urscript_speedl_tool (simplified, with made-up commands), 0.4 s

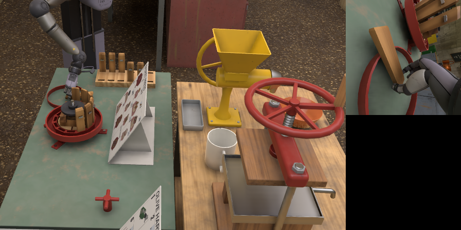R -448 1208 1714, -29 96 -1, -3 -2 -100, 19, tips 13 17 105, 13 60 106, 5 37 61, -8 34 55. Base. Camera 1225, 4 60 80, 100 -6 0

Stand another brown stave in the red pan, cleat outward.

speedl(in_tool([-0.004, 0.002, -0.043, 0.00, 0.07, 0.00]), a=5)
rq_move(243)
set_thumb([0.000, 0.003, 0.000])
set_index([0.000, 0.000, 0.000])
set_middle([0.000, 0.000, -0.006])
set_ring([0.000, 0.003, -0.005])
set_base([0.000, 0.000, 0.000])
